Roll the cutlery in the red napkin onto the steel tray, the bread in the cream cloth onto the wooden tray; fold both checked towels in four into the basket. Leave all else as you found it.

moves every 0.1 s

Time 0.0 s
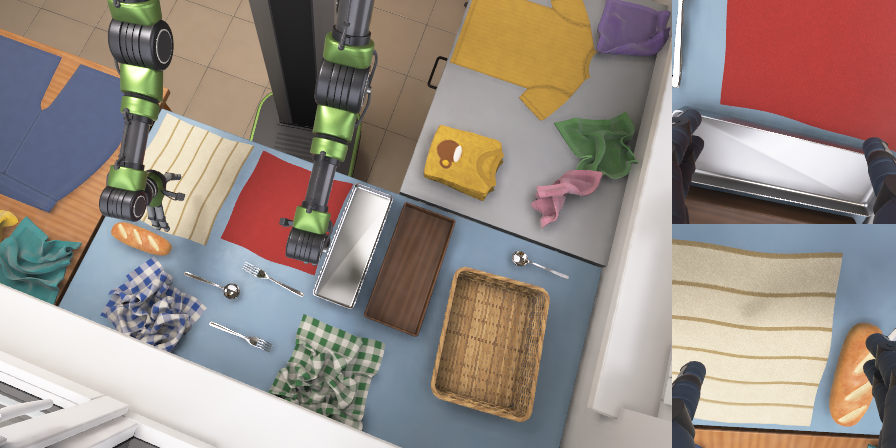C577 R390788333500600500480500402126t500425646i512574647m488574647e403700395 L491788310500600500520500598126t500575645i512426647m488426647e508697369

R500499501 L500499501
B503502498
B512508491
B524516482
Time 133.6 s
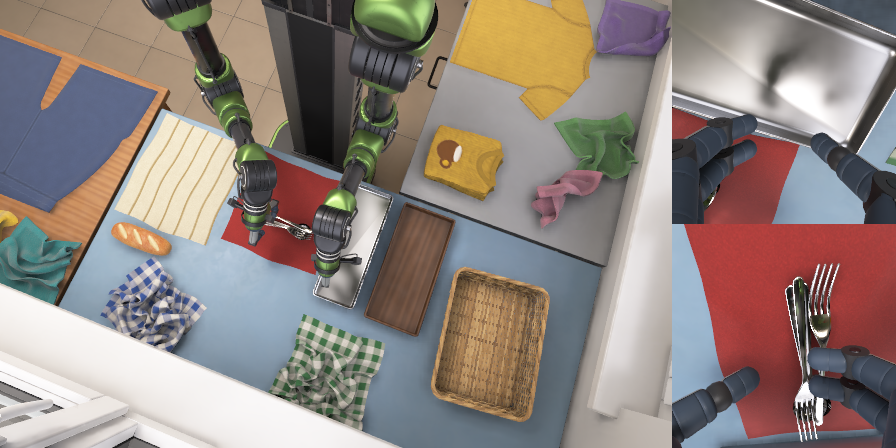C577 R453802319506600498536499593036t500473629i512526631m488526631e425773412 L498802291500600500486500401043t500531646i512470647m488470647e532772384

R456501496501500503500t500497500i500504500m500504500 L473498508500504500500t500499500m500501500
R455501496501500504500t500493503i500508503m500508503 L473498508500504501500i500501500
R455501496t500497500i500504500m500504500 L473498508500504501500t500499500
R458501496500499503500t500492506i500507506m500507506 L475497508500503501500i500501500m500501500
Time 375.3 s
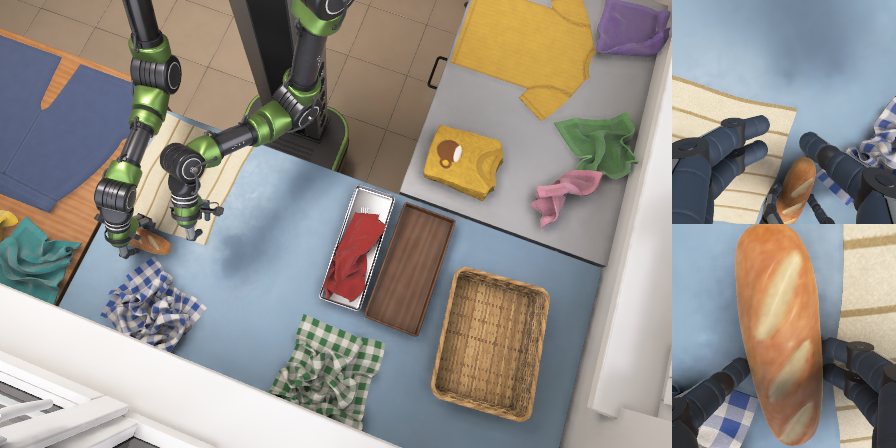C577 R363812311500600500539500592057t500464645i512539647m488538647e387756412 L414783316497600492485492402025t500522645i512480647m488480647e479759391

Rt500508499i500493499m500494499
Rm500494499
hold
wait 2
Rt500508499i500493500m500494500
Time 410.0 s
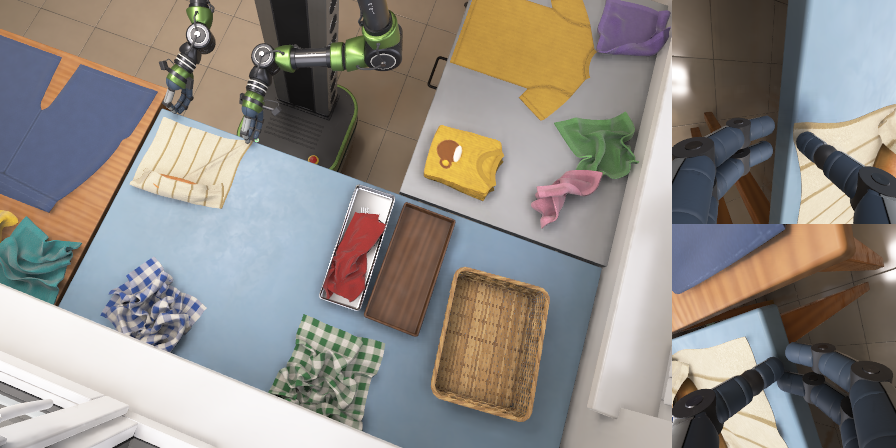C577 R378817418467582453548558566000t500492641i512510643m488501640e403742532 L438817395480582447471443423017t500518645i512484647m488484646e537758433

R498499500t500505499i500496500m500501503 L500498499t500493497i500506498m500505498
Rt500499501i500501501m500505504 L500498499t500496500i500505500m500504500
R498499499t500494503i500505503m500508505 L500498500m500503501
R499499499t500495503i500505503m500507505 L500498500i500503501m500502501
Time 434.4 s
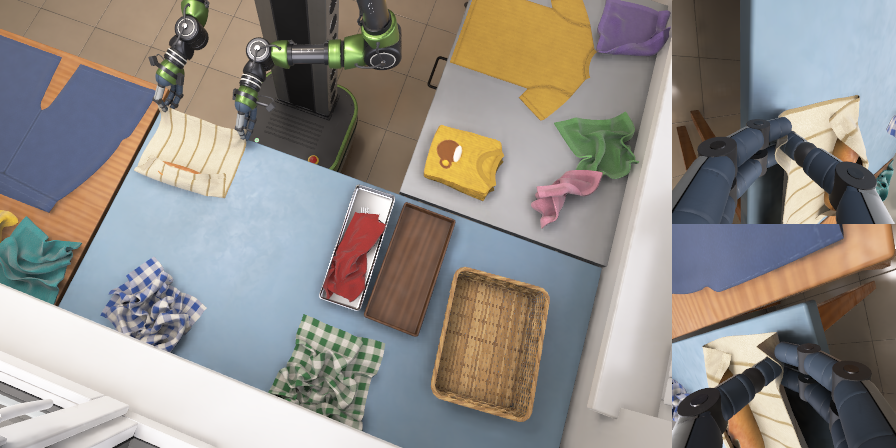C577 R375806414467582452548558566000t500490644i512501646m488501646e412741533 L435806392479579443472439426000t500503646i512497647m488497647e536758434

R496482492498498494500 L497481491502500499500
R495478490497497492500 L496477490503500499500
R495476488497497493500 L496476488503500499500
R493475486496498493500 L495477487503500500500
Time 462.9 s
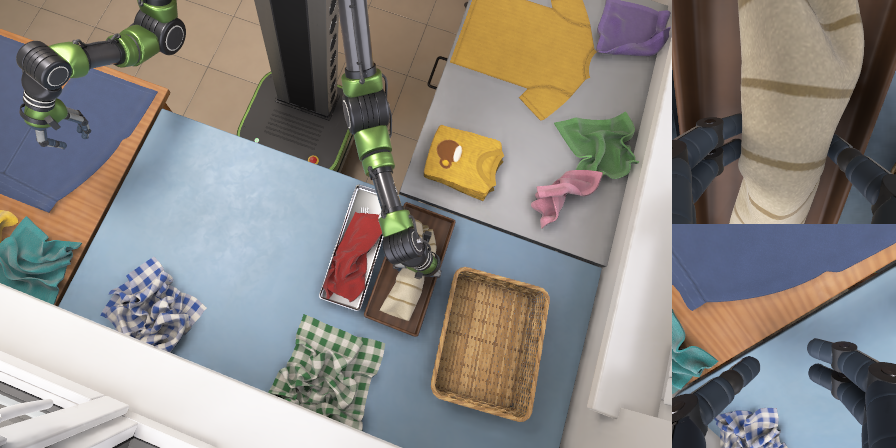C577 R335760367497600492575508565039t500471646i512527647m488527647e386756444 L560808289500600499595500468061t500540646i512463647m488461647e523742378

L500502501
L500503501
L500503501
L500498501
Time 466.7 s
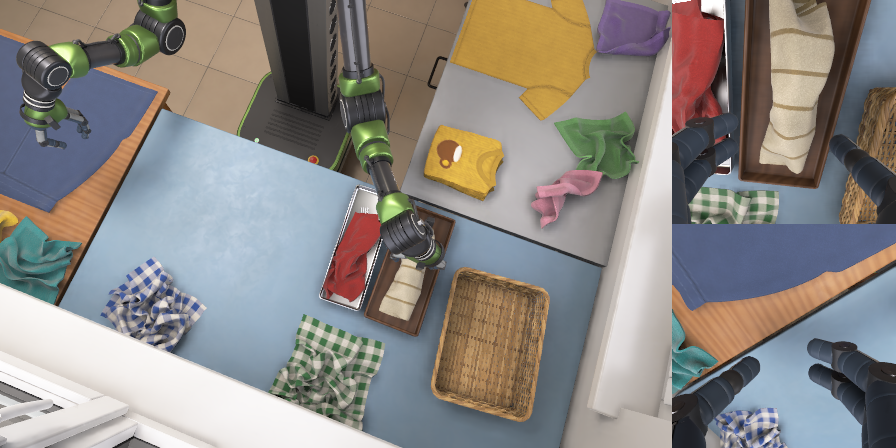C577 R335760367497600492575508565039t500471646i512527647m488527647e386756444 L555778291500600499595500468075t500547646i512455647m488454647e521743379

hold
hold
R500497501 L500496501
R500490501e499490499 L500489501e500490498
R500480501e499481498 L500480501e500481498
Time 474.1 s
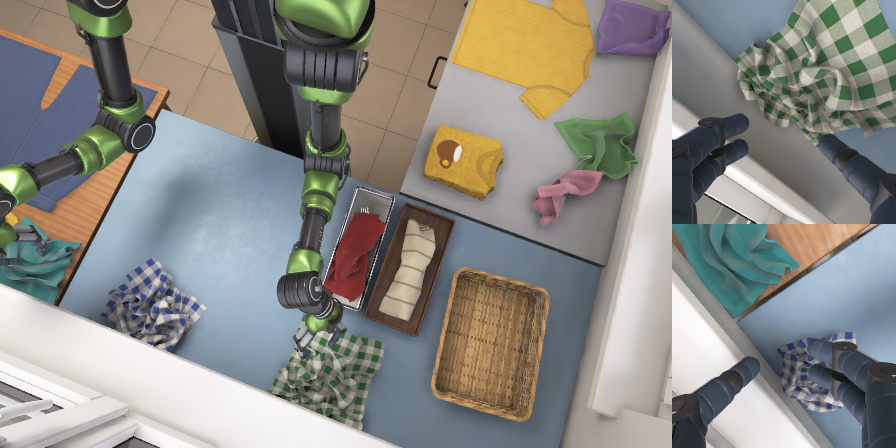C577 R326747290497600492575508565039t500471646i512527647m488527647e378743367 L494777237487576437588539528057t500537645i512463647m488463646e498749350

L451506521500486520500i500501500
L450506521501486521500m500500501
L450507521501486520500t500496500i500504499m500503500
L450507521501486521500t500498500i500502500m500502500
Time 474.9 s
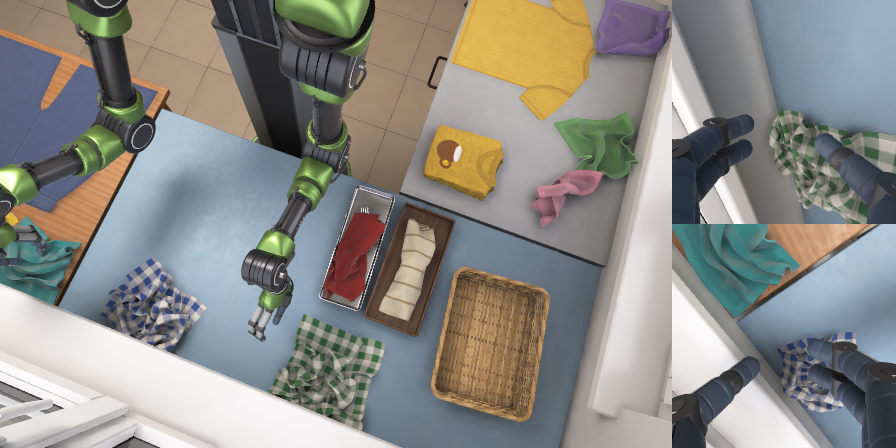C577 R326747290497600492575508565039t500471646i512527647m488527647e378743367 L462781249476569431551569551050t500534646i512468646m488467647e499750356

L452506520504486518500t500499500m500501500
L453506521506486517500m500501500
L455506521509487515500t500499500i500501500m500502500
L457505520511487514500t500498500i500502500m500503500
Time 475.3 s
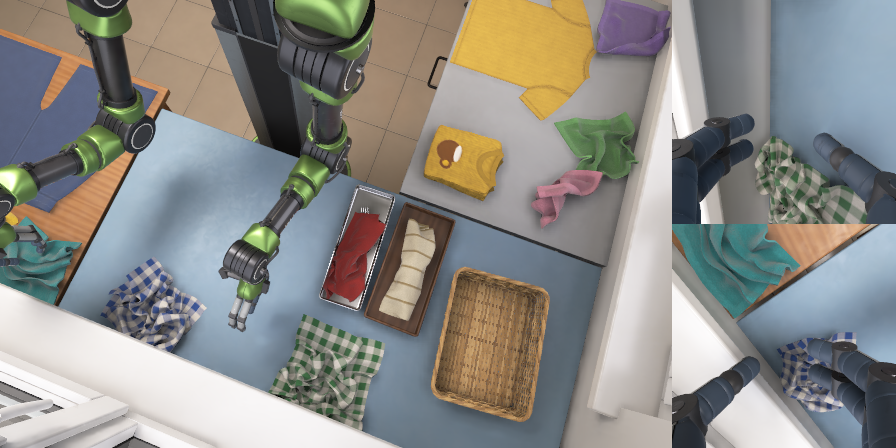C577 R326747290497600492575508565039t500471646i512527647m488527647e378743367 L445783256474568431527573563048t500533646i512468647m488468647e499750356

L458505520513487513500t500495499i500504499
L458504520514488512500t500497500m500503500
L459505520515488511500t500494499i500505499m500504500
L459504520515488511500t500499500i500502500m500502500
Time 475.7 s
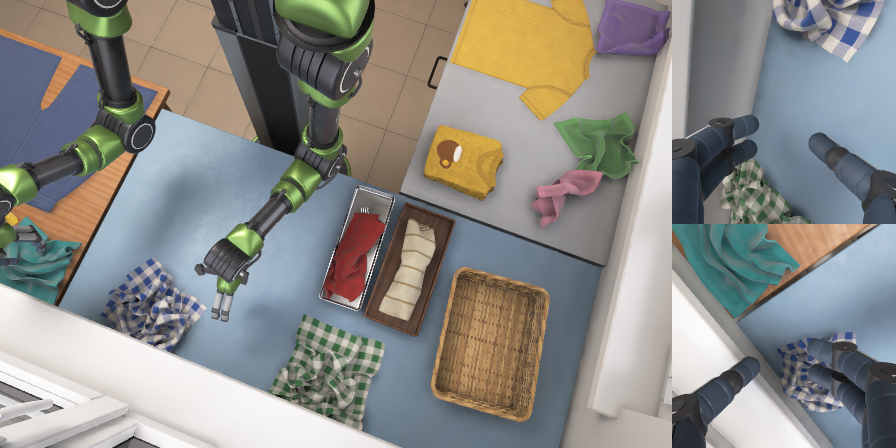C577 R326747290497600492575508565039t500471646i512527647m488527647e378743367 L432785262474574438508565575039t500528645i512472646m488471647e495749352

L460505520515488511500t500495499i500503499m500503499
L459505520515488511500t500500501i500500501m500501500
L460505520515488511500m500501500
L459504520516488511500t500501500m500499500
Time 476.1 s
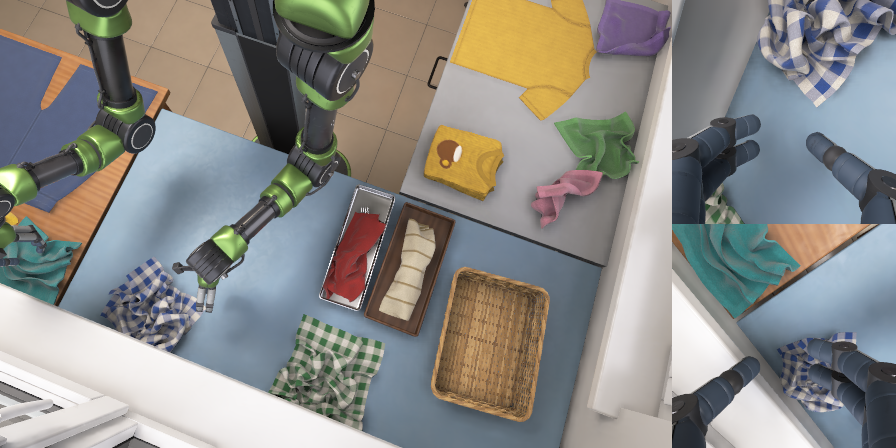C577 R326747290497600491575508565039t500471646i512527647m488527647e378743367 L419787269473581447490552585038t500527646i512472647m488473646e491749348

L460505520516488511500i500502500m500502500
L459505520515487511500t500498499i500503499
L460505520515487511500t500495499i500504499m500503500
L460505520515487510500t500498500i500502499
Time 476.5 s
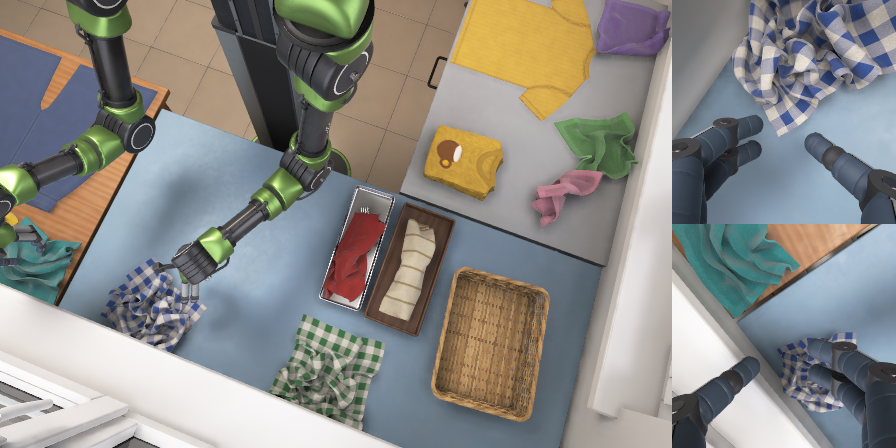C577 R326748290497600491575508565039t500471646i512527647m488527647e378743367 L406789275471585457473536589033t500525645i512475646m488475646e487748345

L461507519515488507500t500495499i500505499m500504499
L462508519515488504500t500501500i500499500m500499500
L463510518515489499500t500501501i500500501m500500501
L464512518515489496500m500499501
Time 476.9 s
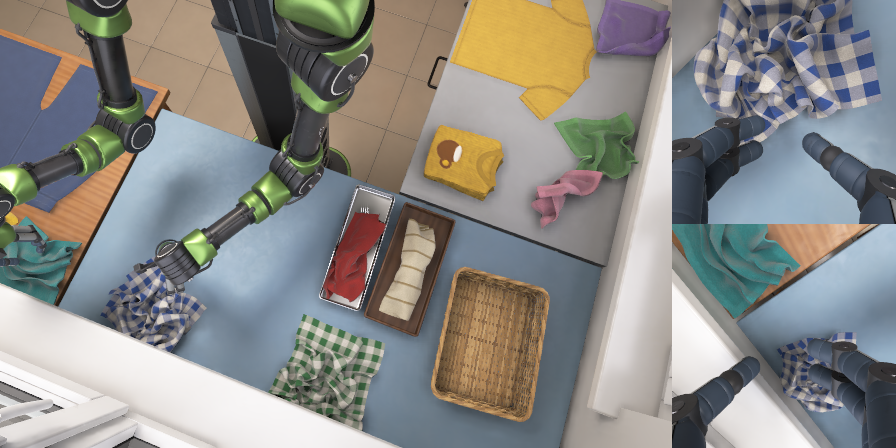C577 R326747290497600491575508565039t500471646i512527647m488527647e378743367 L395791280472590466461522590031t500524645i512476646m488476646e481746341

L464513517515489493500
L465514517515489491500
L465513517516489490500
L465514517516490490500
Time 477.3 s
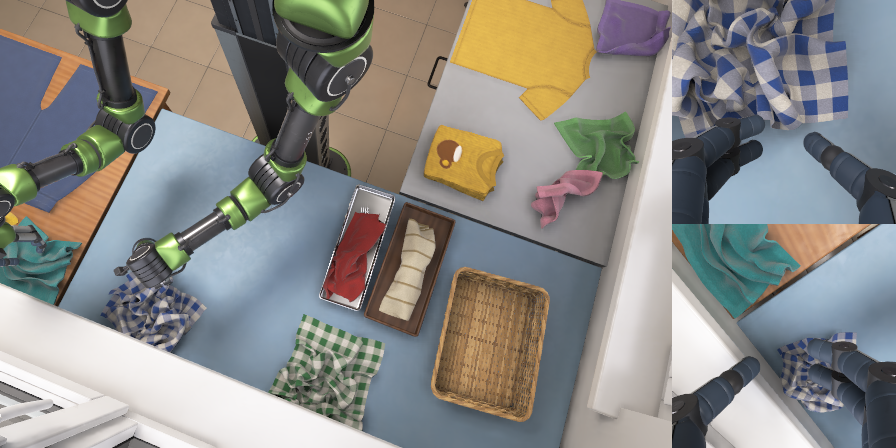C577 R326748290497600491575508565039t500471646i512527647m488527647e378743367 L383797286486597481451510587032t500525646i512476647m488475647e470742335

L467513516515490490500
L469513515514491491500
L474511513512492492500
L479508511510493494500
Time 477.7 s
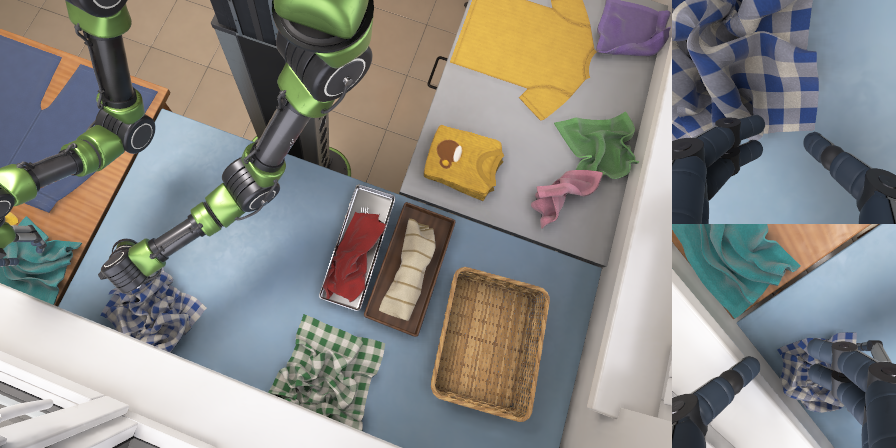C577 R326748290497600491575508565039t500471646i512527647m488527647e378743367 L374801290496600494444503583032t500525646i512476647m488475647e457734328

L486505508507495496500
L491503505
L496501503502499499500
hold
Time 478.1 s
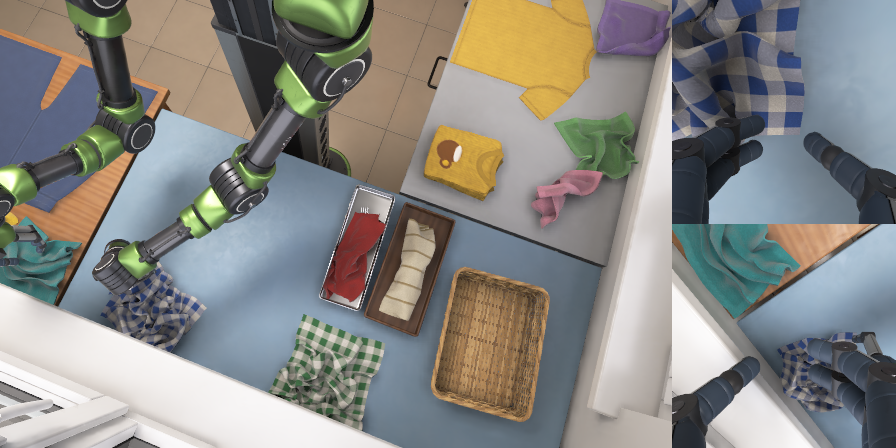C577 R326748290497600491575508565039t500471646i512527647m488527647e378743367 L370803292500600500440500580032t500525646i512476647m488475647e451730326

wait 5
L502500500
hold
hold
L502499500
hold
hold
L502503501
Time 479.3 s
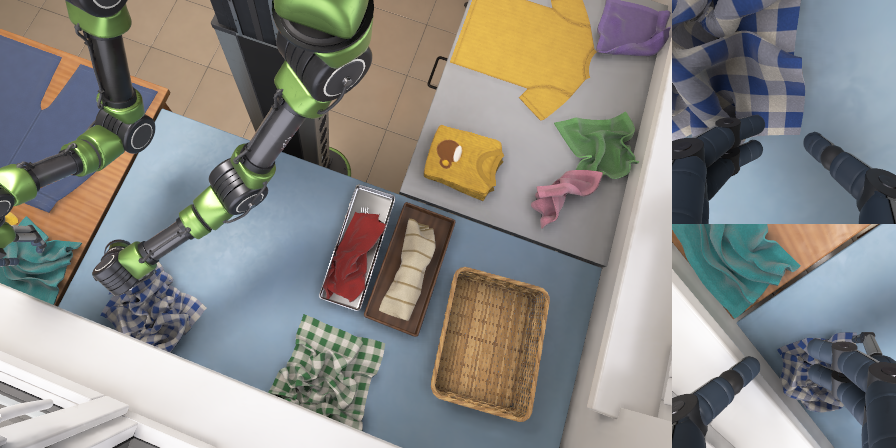C577 R326748290497600491575508565039t500471646i512527647m488527647e378743367 L370803292500600500441500580032t500525646i512476647m488475647e451729326

L501507501
L501514501
L501518501500499500500
L501520501
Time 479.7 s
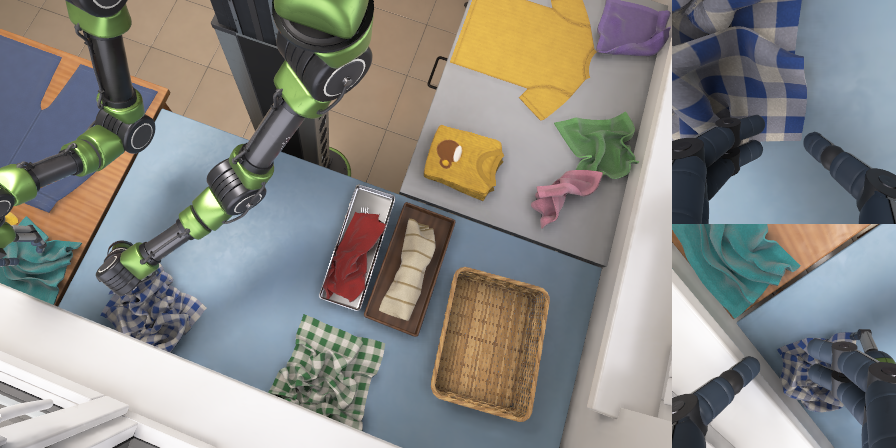C577 R326748290497600491575508565039t500471646i512527647m488527647e378743367 L370807292500600500440500580032t500525646i512476647m488475647e450729325

L501518501
L501515501
L501512501
L501508501
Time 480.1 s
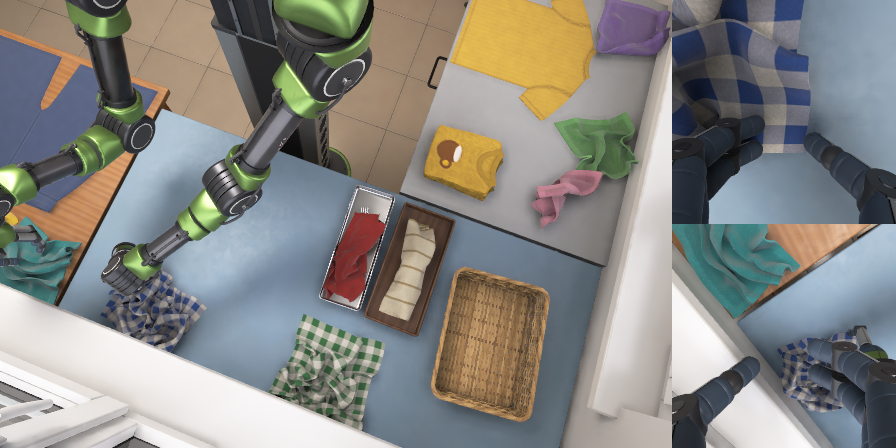C577 R326748290497600491575508565039t500471646i512527647m488527647e378743367 L370812293500600500440500580032t500525646i512476647m488475647e448727324

L501505501
hold
hold
L502500501
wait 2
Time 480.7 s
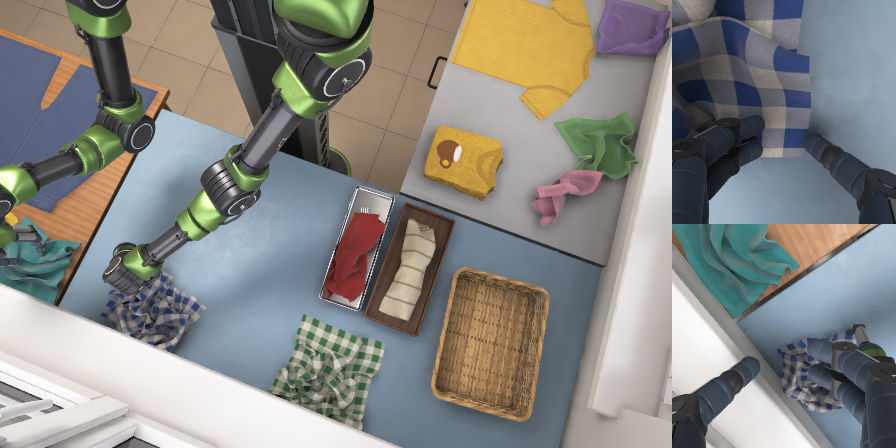C577 R326748290497600491575508565039t500471646i512527647m488527647e378743367 L370814293500600500440500580032t500525646i512476647m488475647e448726323

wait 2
L501500501
L501502501
hold
L501503501m500501500
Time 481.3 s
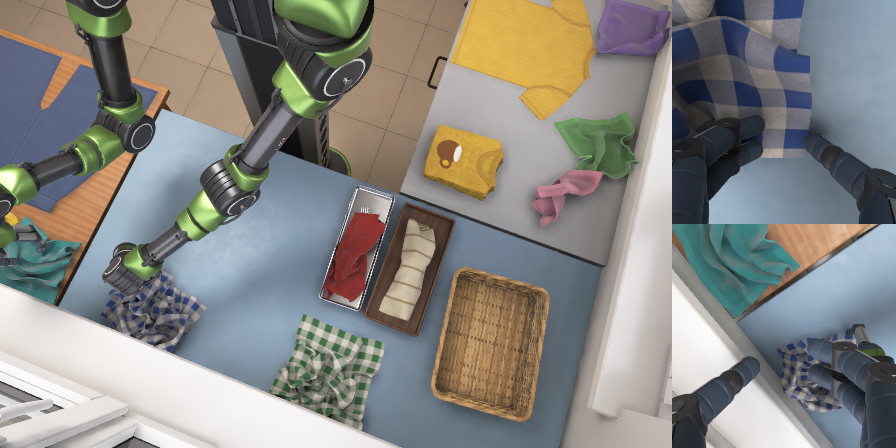C577 R326747290497600491575508565039t500471646i512527647m488527647e378743367 L370814293500600500440500580032t500525646i512476647m488476647e447726323

hold
L502502501
Li500499500
hold
Lt500501500
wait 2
Lt500497499i500501500m500501500
Lt500492498i500505499m500505499
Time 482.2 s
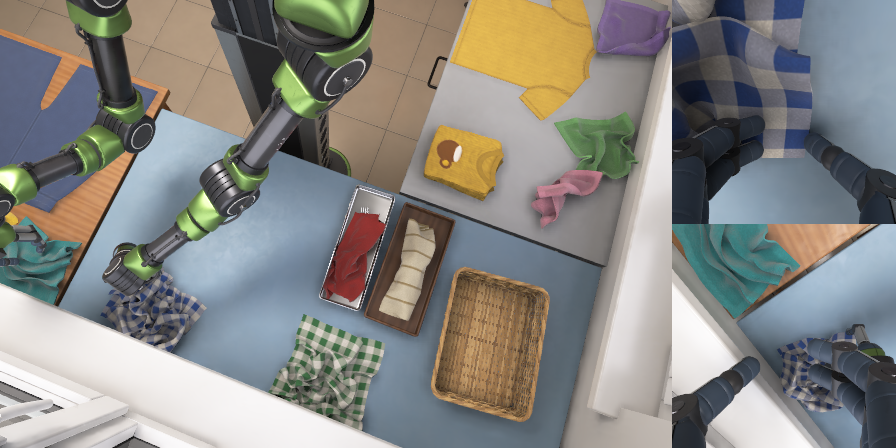C577 R326747290497600491575508565039t500471646i512527647m488527647e378743367 L370814292500600500440500580032t500525646i512476646m488476646e447726323

L502501500t500487496i500509498m500509498
L502501500t500482493i500514496m500514496
L502501500t500483493i500515496m500515496
L502501500t500488496
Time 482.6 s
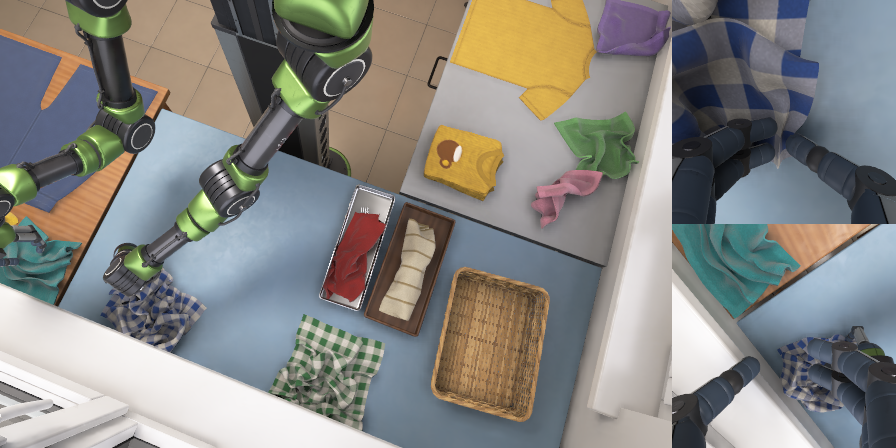C577 R326748290497600491575508565039t500471646i512527647m488527647e378743367 L370814292500600500440500580007t500510641i512486644m488486644e447725323

Lt500498501i500504500m500504500
L502501500t500502503i500500501m500500501
Lt500504503i500498502m500499502
L502502501t500504503i500497502m500498502
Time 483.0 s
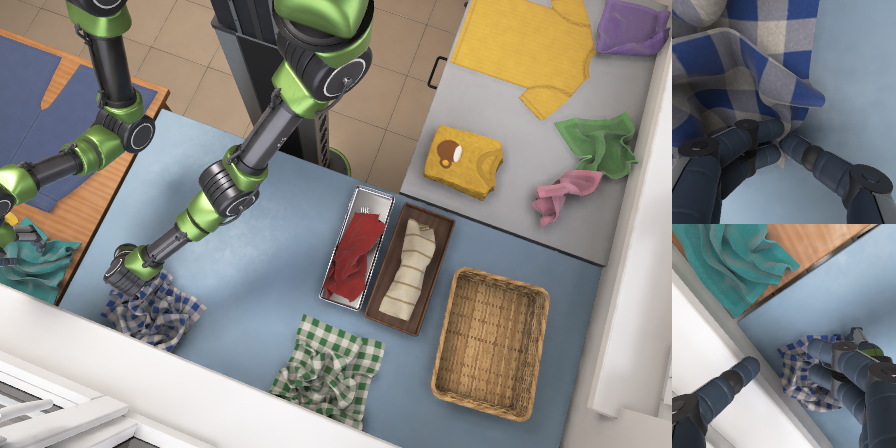C577 R326747290497600491575508565039t500471646i512527647m488527647e378743367 L370815292500600500440500580000t500507641i512492643m488491643e447725323

Lt500504502m500497502
L502502501t500504502i500496502m500496502
Lt500504502m500496502
L502502500t500507502i500494502m500494502
Lt500509503i500492503m500492503
Lt500510503i500492503m500492503
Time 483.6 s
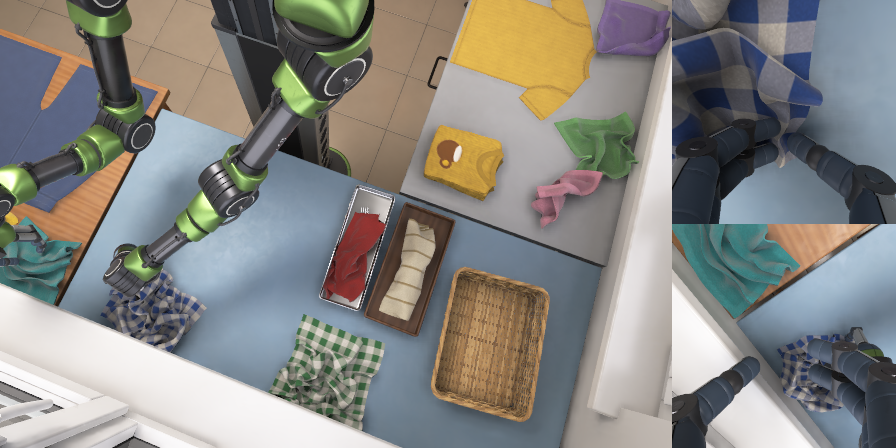C577 R326747290497600491575508565039t500471646i512527647m488527647e378743367 L370814292500600500440500580007t500512643i512488645m488488645e447725322

L503502501t500510503i500492503m500492503
L503502501t500509502i500492502m500492502
Lt500506502m500493502
L503502501t500505502
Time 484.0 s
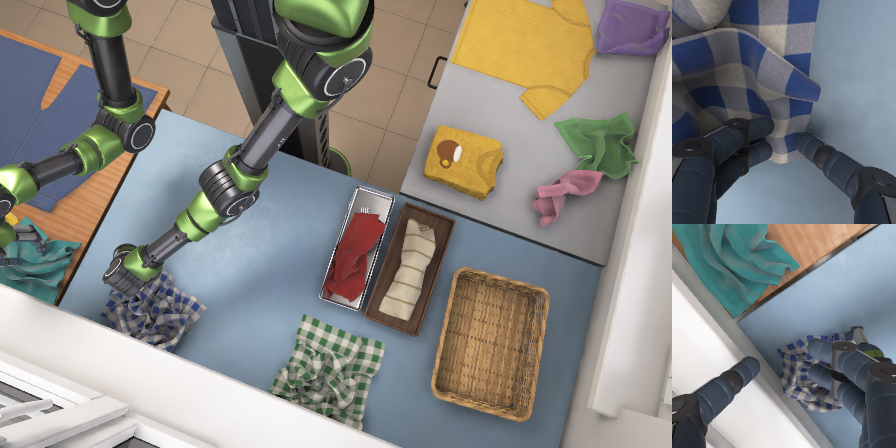C577 R326748290497600491575508565039t500471646i512527647m488527647e378743367 L370814292500600500440500580018t500518645i512484646m488484646e447725323

L504502501t500499500i500501500m500501500
Lt500490497i500509498m500508498
Lt500483493i500515495m500514495
L503502501t500481491i500516494m500515494
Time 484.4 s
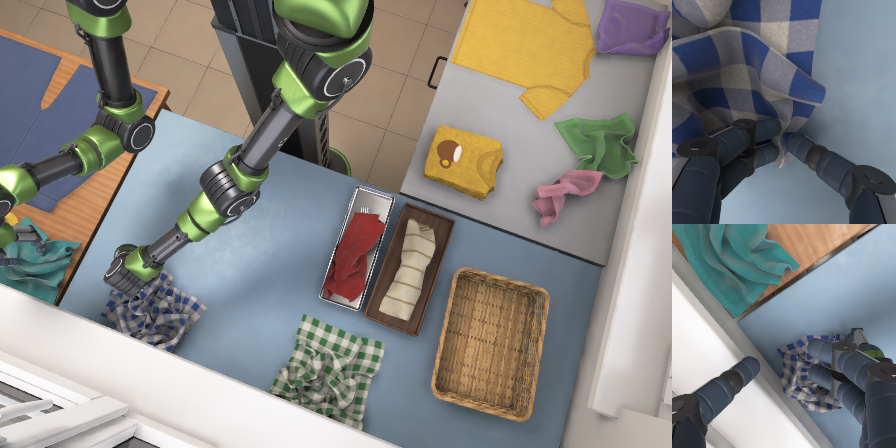C577 R326748290497600491575508565039t500471646i512527647m488527647e378743367 L370815292500600500440500580000t500507641i512492644m488492643e447726323

Lt500486494i500512496m500512496
L502499500t500493497i500507498m500507498
L502500500t500495499i500505499m500505499
L502501500t500497500i500504500m500503500
L502502500t500500501i500501500m500501500
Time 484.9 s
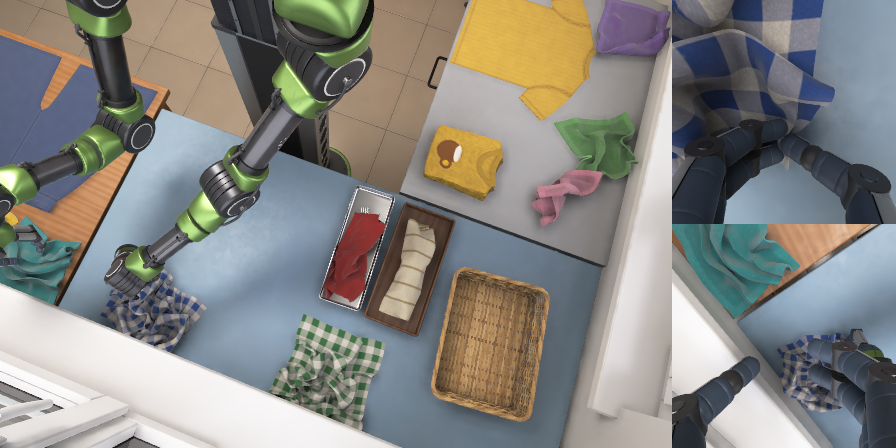C577 R326747290497600491575508565039t500471646i512527647m488527647e378743367 L370815292500600500440500580000t500506641i512494644m488494643e447725323

Lt500502502i500500501m500499501
Lt500503502i500499501
Lt500504503i500497502m500497502
hold
L502502500t500504502i500496502m500496502
Li500498502m500497502
L503502500t500500501i500501500m500500501
L503501500t500494498i500505499m500504499
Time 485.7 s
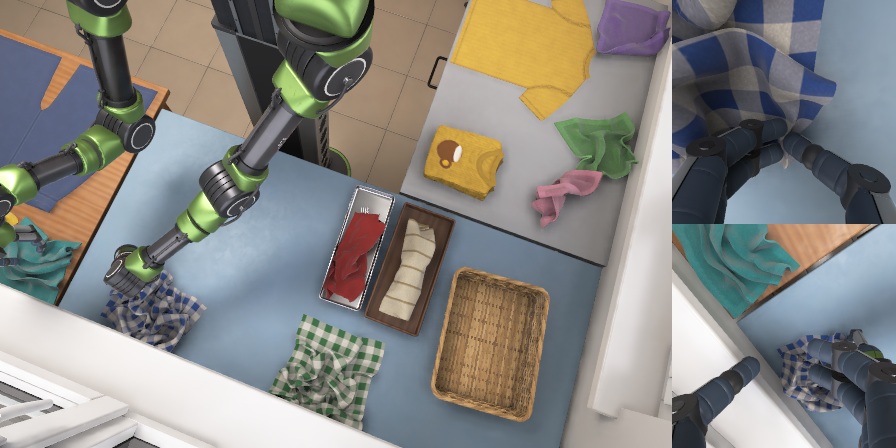C577 R326747290497600491575508565039t500471646i512527647m488527647e378743367 L370814291500600500440500580000t500508643i512494645m488493645e447725322

Lt500488494i500510496m500509496
L503502500t500485492i500512494m500511495
L503502500i500512494m500511495
hold
hold
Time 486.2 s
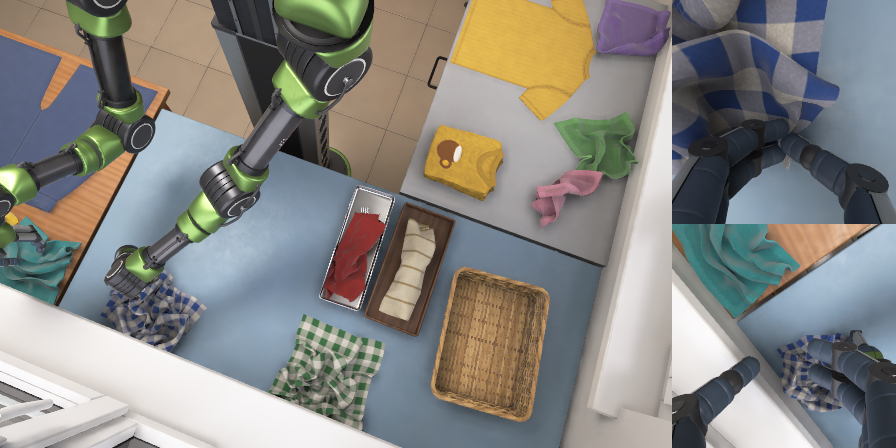C577 R326747290497600491575508565039t500471646i512527647m488527647e378743367 L371814291500600500440500580000t500506642i512496644m488495644e447725322

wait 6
L502499500
hold
L502497500
L502494501
L502490501
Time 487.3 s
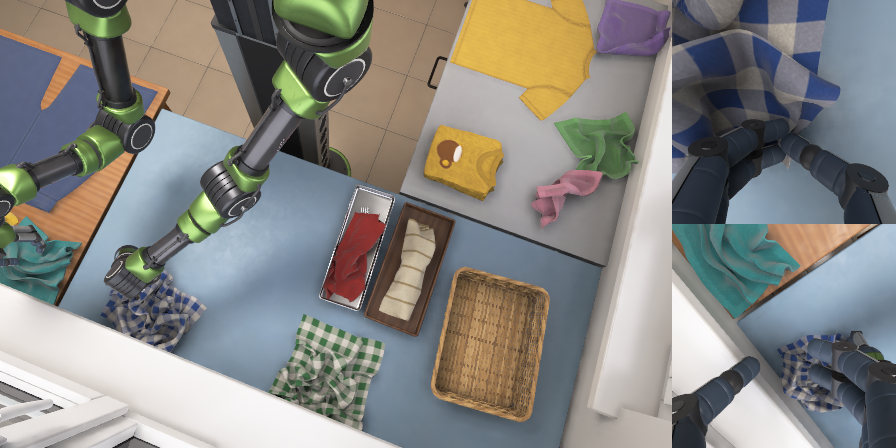C577 R326748290497600491575508565039t500471646i512527647m488527647e378743367 L371814291500600500440500580000t500506642i512495644m488495644e448726322

L502487501
L502486502
L503486504500499501500
L504488508501498502500
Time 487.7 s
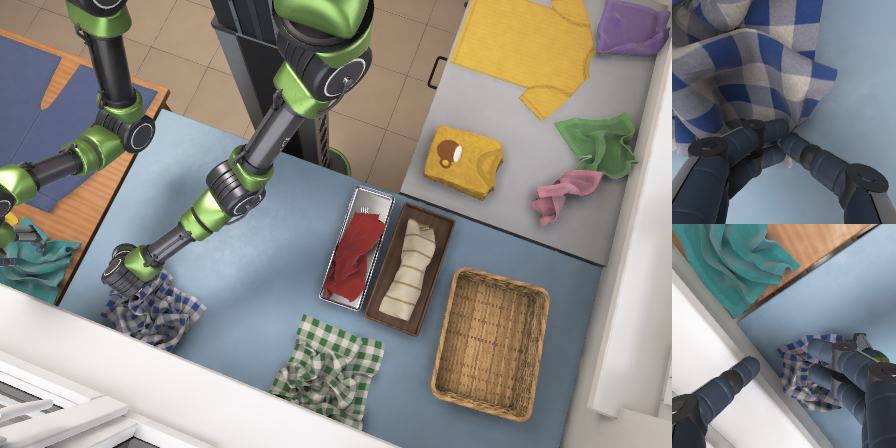C577 R326747290497600491575508565039t500471646i512527647m488527647e378743367 L371810291500600500440500580000t500506642i512496644m488495644e450728324

L506489511501497502500
L508489515502497503500
L510489518502496503500
L510490519502496504500
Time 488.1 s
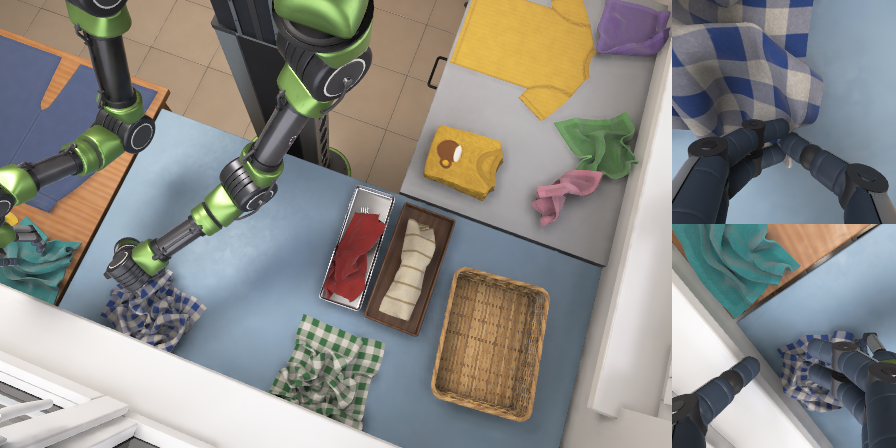C577 R326748290497600491575508565039t500471646i512527647m488527647e378743367 L373806296497600502437497577000t500506642i512495644m488495644e456733328

L510490520501495504500
L509491518501496503500
L509492517501496503500
L507494513501497502500
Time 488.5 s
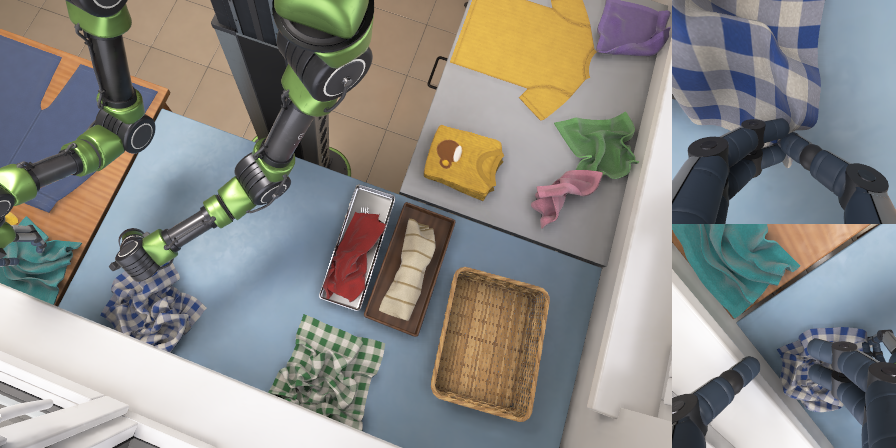C577 R326747290497600491575508565039t500471646i512527647m488527647e378743367 L376804301493600503433493574000t500506642i512495644m488495644e462739334

L505496509501498502500
hold
L502498503
hold
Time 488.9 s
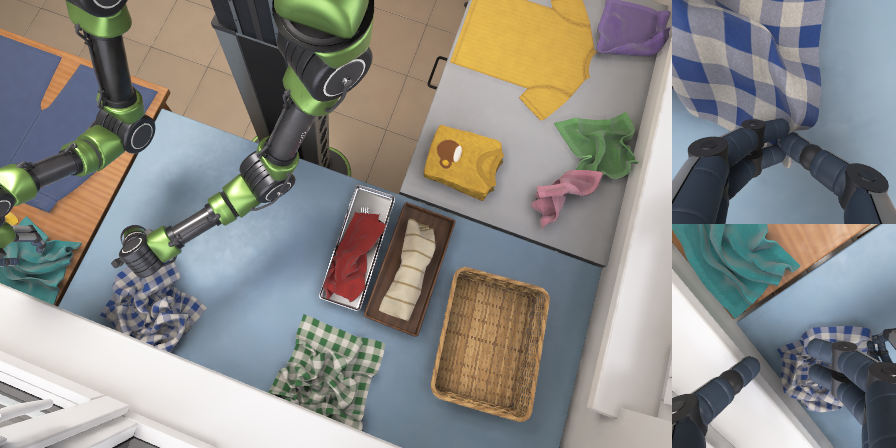C577 R326748290497600491575508565039t500471646i512527647m488527647e378743367 L376803303492600503432492573000t500506642i512495644m488495644e465740335

hold
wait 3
L502500502500499500500
L503500505501498501500
L504500511501497502500
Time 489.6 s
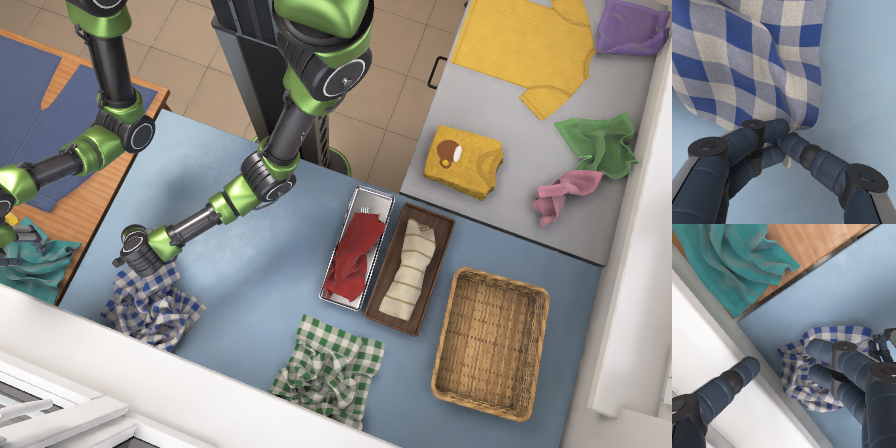C577 R326748290497600491575508565039t500471646i512527647m488527647e378743367 L377803304491600504432491572000t500506642i512495644m488495644e466741336

L506500516502496503500
L508500521502495503500
L509501525502495504500
L510501527503494505500
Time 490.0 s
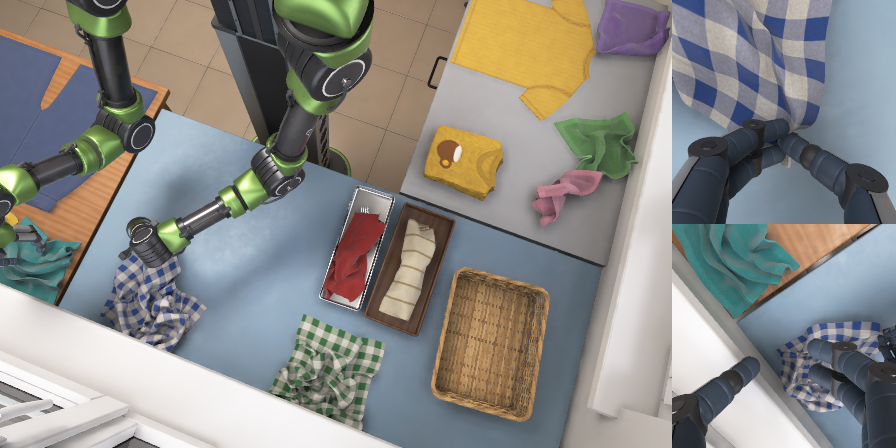C577 R326748290497600491575508565039t500471646i512527647m488527647e378743367 L379804310488599505428488569000t500506642i512495644m488495644e471743340

L510502529503494505500
L510501529503494505500
L510501528503494505500
L510501528503493505500
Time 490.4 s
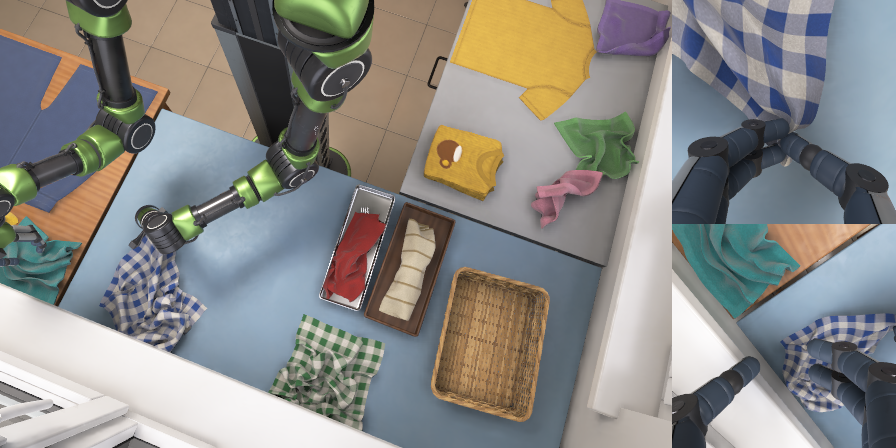C577 R326748290497600491575508565039t500471646i512527647m488527647e378743367 L381804319482598507425482563000t500506642i512495644m488495644e479747346

L510502529503493505500
L510502529503494505500
L510502529503494505500
L510501529503495505500
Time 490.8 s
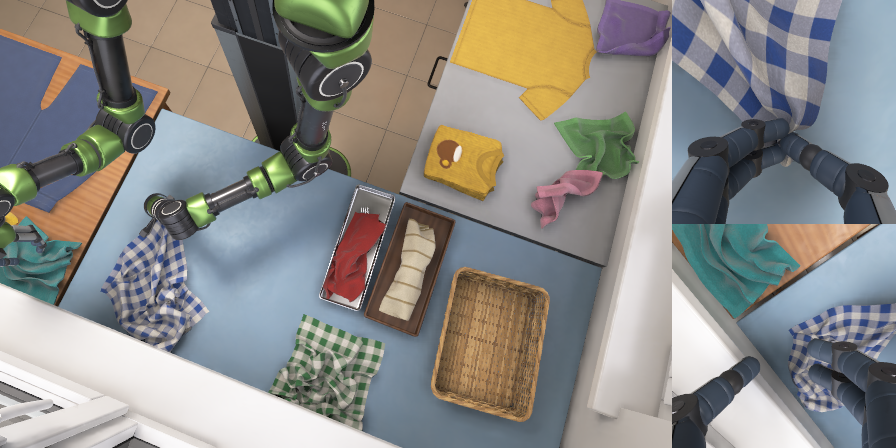C577 R326748290497600491575508565039t500471646i512527647m488527647e378743367 L384805327477597509422477558000t500506642i512495644m488495644e487749351

L510501530504495505500
L510501530504496506500
L510501531504497506500
L510501531504497506500
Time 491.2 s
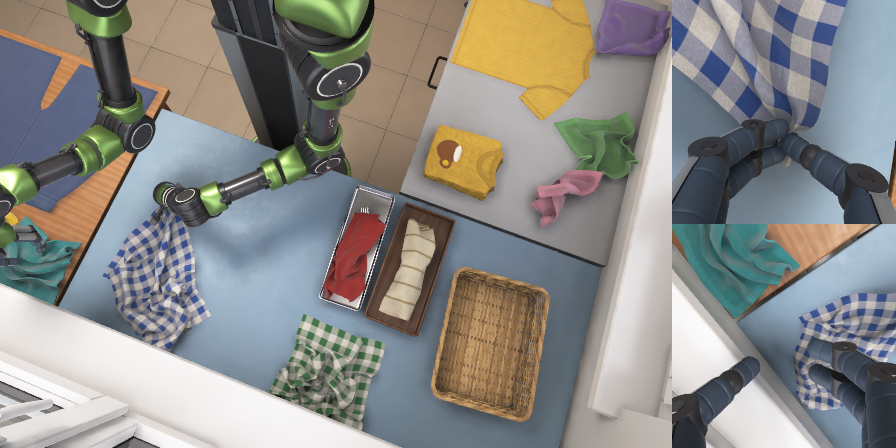C577 R326748290497600491575508565039t500471646i512527647m488527647e378743367 L387805337471595512421469553000t500506642i512495644m488495644e495750356

L511501531503497506500
L511501531504497506500
L511501531504497506500
L510501531504497507500
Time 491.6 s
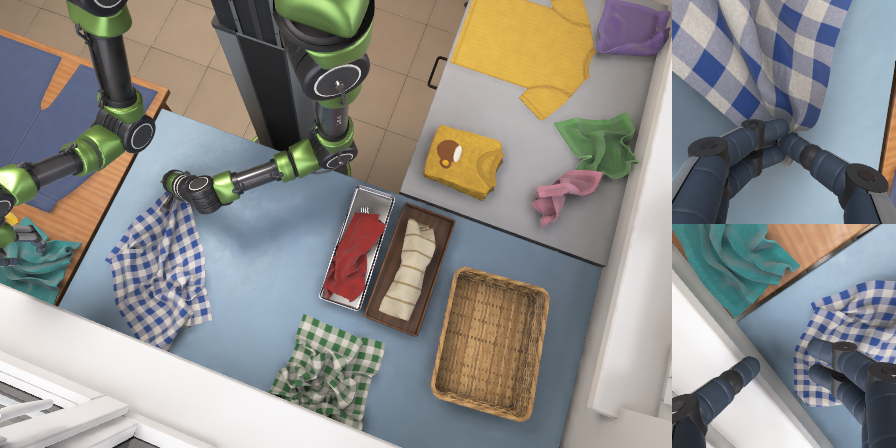C577 R326747290497600491575508565039t500471646i512527647m488527647e378743367 L390806347464592514421462549000t500506642i512495644m488495644e503750359

L511501531503497506500
L510501529503497506500
L509501526503498505500
L507501520503498504500
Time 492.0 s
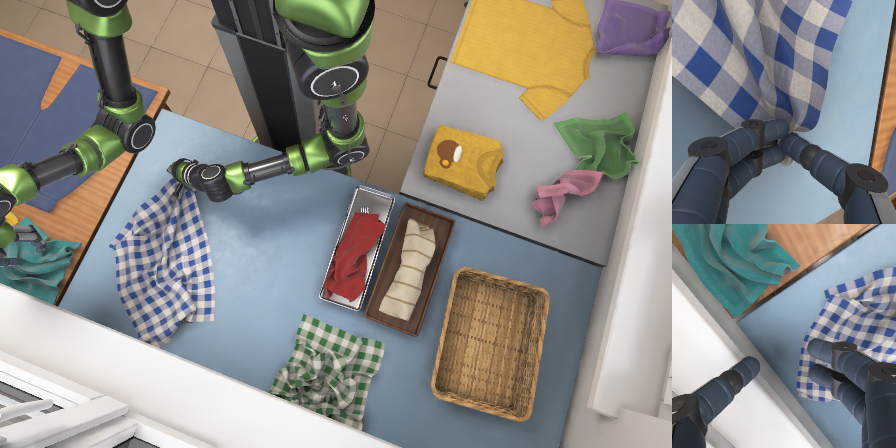C577 R326747290497600491575508565039t500471646i512527647m488527647e378743367 L392806356458589516423456545000t500506642i512495644m488495644e511749361

L505500514502499503500
L503500508
hold
hold
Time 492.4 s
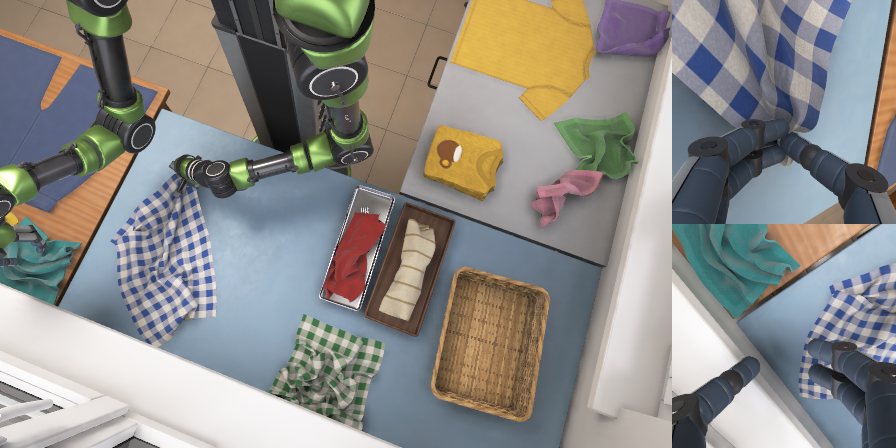C577 R326747290497600491575508565039t500471646i512527647m488527647e378743367 L393806358456588517423454544000t500506642i512495644m488495644e513749361

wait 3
R502502502500502500500t500499500i500501500m500501500
R503505503500504500500
R506511505500508499500
R508517507500512499500t500498500i500502500m500502500
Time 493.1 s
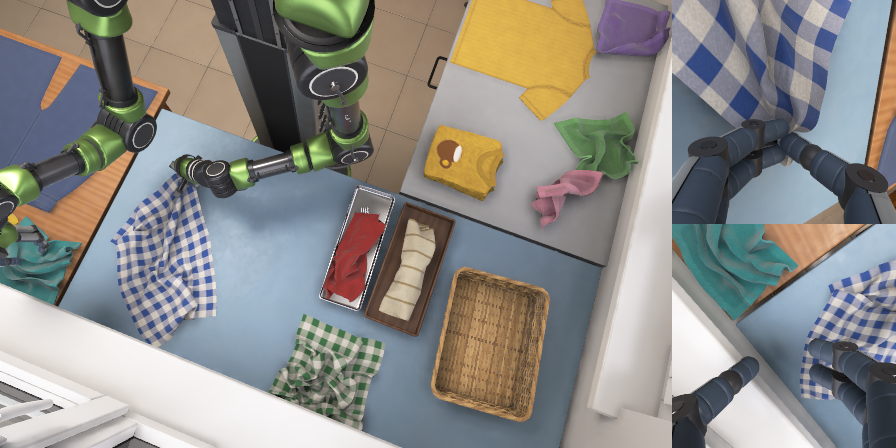C577 R327749291497600492578508563040t500471646i512528647m488528647e379743368 L393806358456588517423454544000t500506642i512495644m488495644e513749361

R511522510500515499500
R512527511501518499500t500498500i500502500m500502500
R514529512501520499500
R513530512501521498500t500498500i500502500m500502500
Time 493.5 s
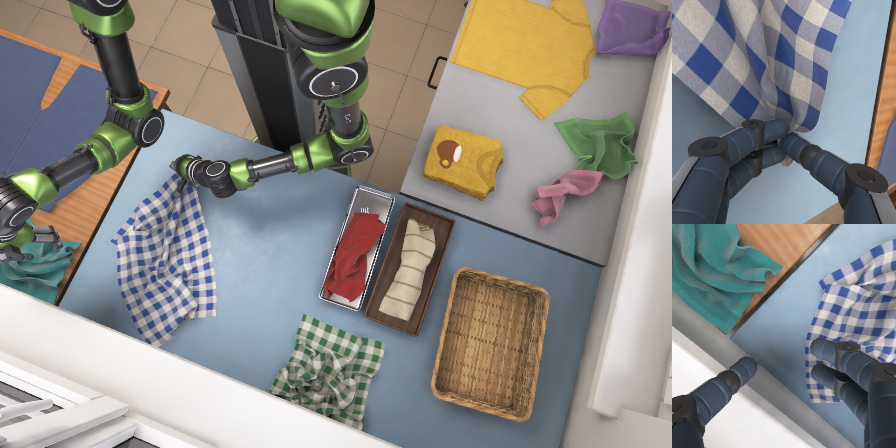C577 R330757294497600493588506548044t500469646i512530647m488530647e383745372 L393806358456588517423454544000t500506642i512495644m488495644e513749361

R514531512500521498500
R514531513500521498500i500502500m500502500
R514531513501521499500
R514531513501521499500t500498500i500502500m500502500
